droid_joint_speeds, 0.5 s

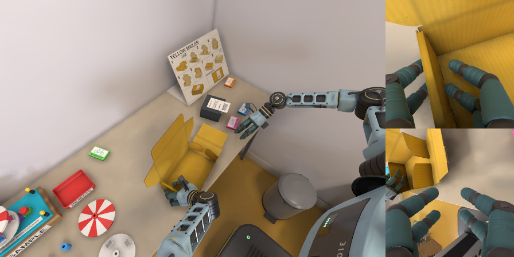R joints 93 78 -118 95 -39 46 -98, 481 -298 871, 26 68 -69, -2 -71 -70, 29, tips 19 -22 131, 19 23 131, -19 23 131, -19 -22 131. L joints 92 24 -128 106 -153 63 17, 542 87 816, 72 1 -69, -9 -99 -11, 26, tips 19 6 130, 19 -37 131, -19 -31 131, -19 0 126. Torso joints 673. Base. Camera 331 249 1595, 38 -46 -80, -75 -66 3

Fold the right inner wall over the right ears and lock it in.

[0.00, 0.01, 0.00, 0.01, 0.00, 0.00, 0.00, 0.75, 0.000, 0.000, 0.000, 0.000, 0.000, 0.000, 0.000, 0.000, 0.000, 0.000, 0.000, 0.000, 0.03, 0.04, 0.03, 0.06, 0.01, 0.03, 0.02, 0.78, 0.000, -0.004, 0.002, 0.000, -0.007, 0.000, 0.000, 0.019, 0.000, 0.000, 0.023, 0.010, 0.001, 0.000, 0.000, 0.000]
